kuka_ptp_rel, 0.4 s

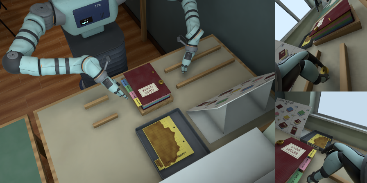R joints 93 59 -86 116 59 -55 124, 533 -39 906, 0 50 -87, 100 0 0, 51, tips 13 -4 105, 12 82 106, 5 37 62. L joints 33 75 -29 101 105 -58 -9, 508 334 810, 0 0 -100, -70 71 0, 11, tips 13 -21 104, 13 -53 105, 6 -37 55. Torso joints 187. Base. Camera 1136 -219 1809, -52 22 -83, 46 89 -5

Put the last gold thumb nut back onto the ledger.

R: GRIP(50.5)
L: PTP_REL {A1 0.17, A2 0.63, A3 -0.04, A4 0.86, A5 -0.72, A6 0.27, A7 2.03}
L: GRIP(0.0)
L: SET_middle({middle_x 0.1, middle_y -1.1, middle_z -2.8})
